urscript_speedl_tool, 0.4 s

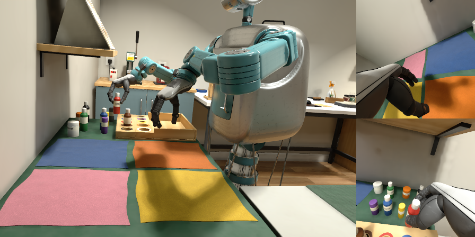R -255 218 1194, -6 87 -49, -99 0 12, 23, tips 15 26 124, 21 64 125, 4 64 125. L -20 201 820, 0 100 0, 67 0 74, 60, tips 15 -10 124, 21 -85 125, 4 -84 125. Base. Camera 1131, 2 22 97, 100 -9 0

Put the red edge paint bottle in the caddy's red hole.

speedl(in_tool([0.062, -0.114, 0.047, 0.00, 0.00, 0.00]), a=5) # right
rq_move(233) # right
set_thumb([0.000, 0.000, 0.000]) # right
set_index([0.000, 0.000, 0.000]) # right
set_middle([0.000, 0.000, 0.000]) # right
speedl(in_tool([0.000, 0.000, 0.000, 0.00, 0.00, 0.00]), a=5) # left
rq_move(96) # left
set_thumb([0.000, 0.000, 0.000]) # left
set_index([0.000, 0.000, 0.000]) # left
set_middle([0.000, 0.000, 0.000]) # left
set_base([0.000, 0.000, 0.000])
